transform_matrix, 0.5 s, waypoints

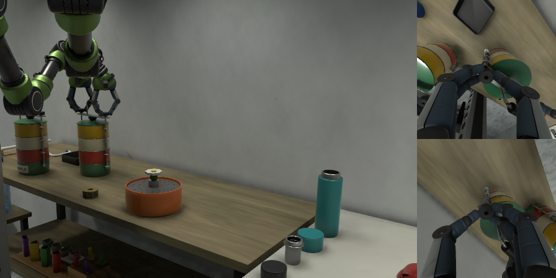R 568 277 1065, 0 0 -100, -86 51 0, 17, tips 0 -20 145, 12 16 147, -12 11 146. L 567 423 1065, 0 -1 -100, 58 -82 0, 17, tips 0 19 145, 12 -12 145, -12 -17 147. Base. Camera -539 -1051 1322, 79 58 -21, 60 -80 2
right matrix: -0.512 -0.859 -0.001 0.568 -0.859 0.512 -0.004 0.277 0.004 -0.001 -1.000 1.065; gripper: 0.017; thumb: 0.000 -0.020 0.145; index: 0.012 0.016 0.147; middle: -0.012 0.011 0.146
left matrix: 0.817 0.576 0.001 0.567 0.576 -0.817 -0.005 0.423 -0.002 0.005 -1.000 1.065; gripper: 0.017; thumb: 0.000 0.019 0.145; index: 0.012 -0.012 0.145; middle: -0.012 -0.017 0.147
base: 0.000 0.000 0.000

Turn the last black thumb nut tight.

right matrix: -0.104 -0.995 -0.005 0.569 -0.995 0.104 0.001 0.273 -0.001 0.005 -1.000 1.066; gripper: 0.024; thumb: 0.000 -0.024 0.145; index: 0.012 0.020 0.147; middle: -0.012 0.015 0.146
left matrix: 0.505 0.863 -0.001 0.567 0.863 -0.505 0.002 0.422 0.001 -0.002 -1.000 1.066; gripper: 0.024; thumb: 0.000 0.022 0.145; index: 0.012 -0.016 0.146; middle: -0.012 -0.021 0.147
